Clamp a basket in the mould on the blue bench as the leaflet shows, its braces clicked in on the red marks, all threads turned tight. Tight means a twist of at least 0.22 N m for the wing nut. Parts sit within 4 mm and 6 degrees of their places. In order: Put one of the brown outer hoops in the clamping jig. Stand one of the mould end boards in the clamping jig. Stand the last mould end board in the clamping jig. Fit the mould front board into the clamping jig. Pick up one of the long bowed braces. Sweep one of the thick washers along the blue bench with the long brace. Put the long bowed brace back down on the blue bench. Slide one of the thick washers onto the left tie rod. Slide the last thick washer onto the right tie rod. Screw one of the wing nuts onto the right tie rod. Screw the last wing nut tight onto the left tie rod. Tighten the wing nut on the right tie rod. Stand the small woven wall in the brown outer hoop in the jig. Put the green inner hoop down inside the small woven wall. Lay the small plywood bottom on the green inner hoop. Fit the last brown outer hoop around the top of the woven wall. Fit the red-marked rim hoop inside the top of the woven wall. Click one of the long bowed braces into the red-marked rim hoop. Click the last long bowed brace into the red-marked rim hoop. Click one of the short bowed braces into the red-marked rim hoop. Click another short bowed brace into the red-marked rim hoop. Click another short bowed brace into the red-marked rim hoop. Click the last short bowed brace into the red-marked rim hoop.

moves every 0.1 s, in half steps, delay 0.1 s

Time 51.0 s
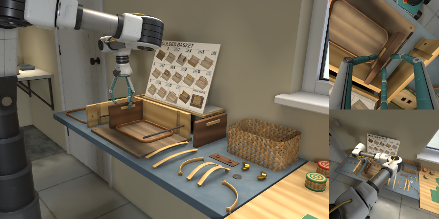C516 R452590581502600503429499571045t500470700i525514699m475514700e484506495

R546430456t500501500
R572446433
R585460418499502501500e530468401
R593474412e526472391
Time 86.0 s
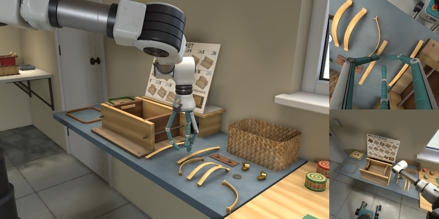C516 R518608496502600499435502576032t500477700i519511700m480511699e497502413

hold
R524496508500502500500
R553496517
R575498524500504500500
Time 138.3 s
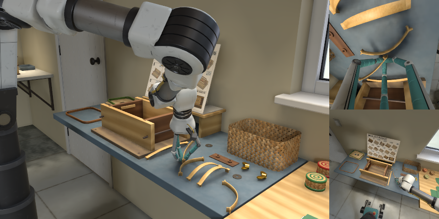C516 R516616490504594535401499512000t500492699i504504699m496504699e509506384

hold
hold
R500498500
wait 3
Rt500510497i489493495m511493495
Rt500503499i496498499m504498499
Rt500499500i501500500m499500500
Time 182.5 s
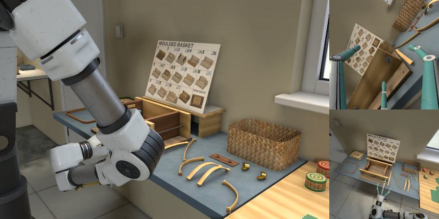C516 R476598499575501566499600500167t500409700i578545700m422545700e485567397

Rt500497500
hold
hold
hold
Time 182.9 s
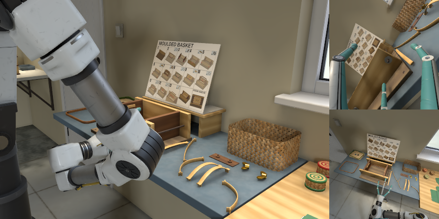C516 R476598499575501566499600500175t500403700i584548700m417548700e485567397

hold
R497476500511504515500t500504500i497498500m503499500
R499454499523506531500t500509500i492496500m508496500
R500442497531508542500t500512500i490494500m510494500
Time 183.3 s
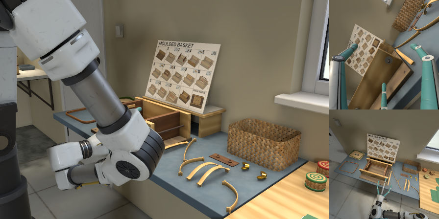C516 R476596499575502566495600503175t500406700i582547700m419547700e485567397

R502444496533510545500t500511500i491495500m509494500e498508474
R506450495533512545500t500511500i491495500m509494500e486516467
R509456492533514545500t500511500i491495500m509495500
R515462489535514544500t500511500i491495500m509495500
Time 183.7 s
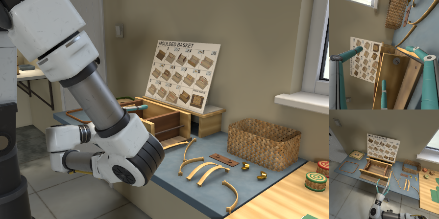C516 R477588498578511562469593522144t500422700i569540700m432539700e485568393

R517466489535516544500t500511500i491495500m509495500
R523472490533516543500t500511500i491495500m509495500
R524476491533518543500t500511500i491495500m509495500
R529480490535520541500t500511500i491494500m509495500
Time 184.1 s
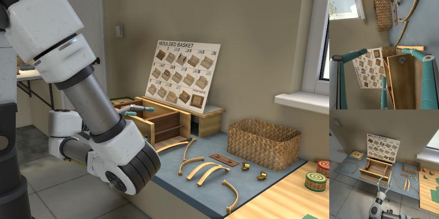C516 R481583496579520558450575543117t500436700i557533700m443533700e483570388

R530482489535520541500t500511500i490494500m509495500
R533482489536522540500t500511500i490494500m510494500e497504481
R536486489535522538500t500512500i490494500m510494500
R540486490535524538500t500512500i490494500m510494500
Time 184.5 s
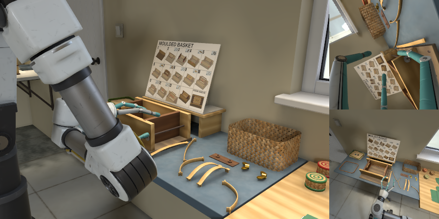C516 R487581494580528553441550563089t500451700i545526700m455526700e481572385

R543488491535526538500t500512500i490494500m510494500
R544488489535526538500t500512500i489494500m511494500
R546488491534528537500t500512500i489494500m511494500
R549490491534528537500t500513500i489494500m511494500
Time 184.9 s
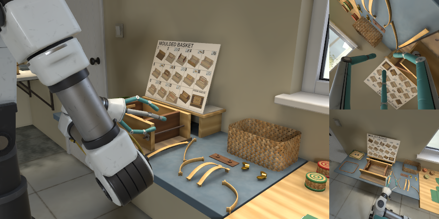C516 R494579492580536548443521579058t500467700i532518700m468518700e480573382

R551490491535530536500t500511500i489494500m511493500e492504491
R553492490535530536500t500506500i490494500m510494500
R554492491534532534500t500503500i495497500m505497500
R556492490534532531500t500504499i496498499m504498499
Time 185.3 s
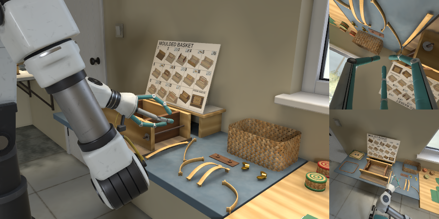C516 R504579490579544542456493590030t500479700i519511700m481511700e478574381

R557492491534534531500t500501500i499500500m501500500
R557496488534534531500m501500500
R558494490534536531500
R560496489533536530500t500499500
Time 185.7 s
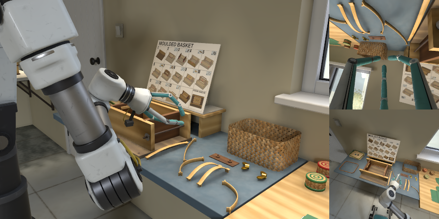C516 R513579488578551537476471592027t500481700i517510700m483510700e475575381

R560496489531538528500
R563498486533540527500e488502516
R562500484533540527500
R563500483531540525500
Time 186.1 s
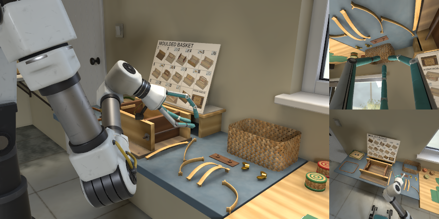C516 R525579486575559529507449586027t500480700i517510700m483510700e471576383

R562504484531542525500
R562506482530542524500
R559506481529542523500
R542504486521530514500
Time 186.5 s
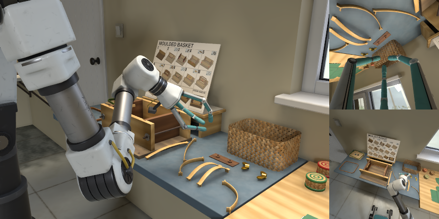C516 R534580483573565523531438572027t500480700i517510700m483510700e469576388

hold
R503498497
hold
hold
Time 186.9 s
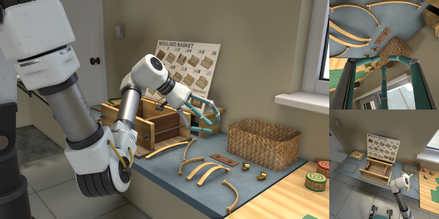C516 R540581481571567520544435561027t500480700i517510700m483510700e467576390

hold
R519502494510514508500
R540508485519530515500
R558514480526542520500
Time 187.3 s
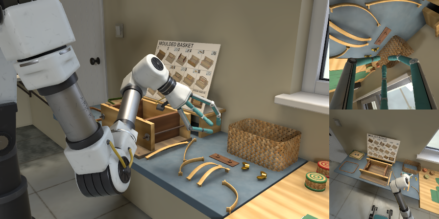C516 R541582480571568519548434558027t500480700i517510700m483510700e467576390

R562518476528546518500e499494531
R561522474529548517500e502494528
R558524471529548517500
R558528471528548515500
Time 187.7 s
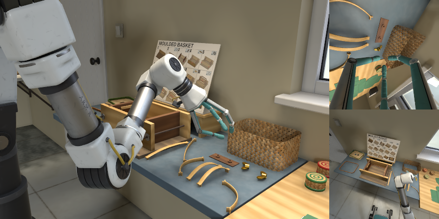C516 R552586475567574512568433531027t500480700i517510700m483510700e466575396

R557530470525548515500
R555534471523548514500
R554538470522548512500
R549540471524548511500
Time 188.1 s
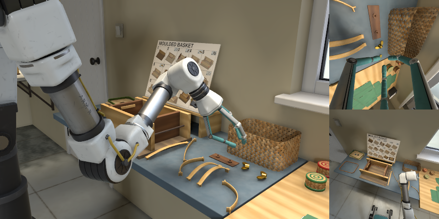C516 R562592470562578505578438500027t500480700i517510700m483510700e466574401

R549542471522548509500
R545546472521546508500
R545548472519546509500
R542552475518546508500
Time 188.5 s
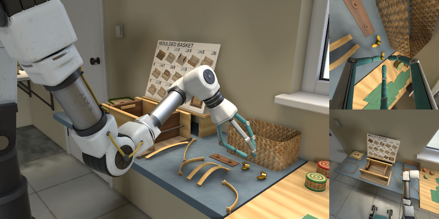C516 R570600465557582498578445470027t500480700i517510700m483510700e467572407

R538550476518544505500
R525534486513530502500
R510516491507516502500
hold
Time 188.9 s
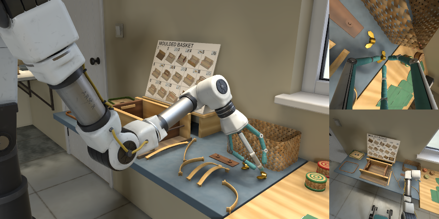C516 R576609461553584493570451448027t500480700i517510700m483510700e469569410

hold
hold
hold
hold
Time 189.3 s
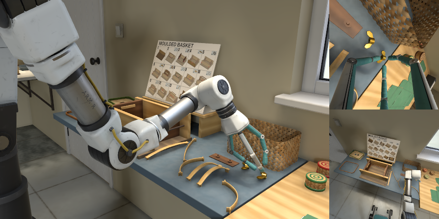C516 R576609461553585493570452447027t500480700i517510700m483510700e469569411

hold
hold
hold
hold
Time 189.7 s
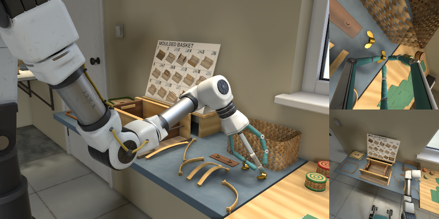C516 R576609461553585493570452447027t500480700i517510700m483510700e469569411

hold
hold
hold
hold
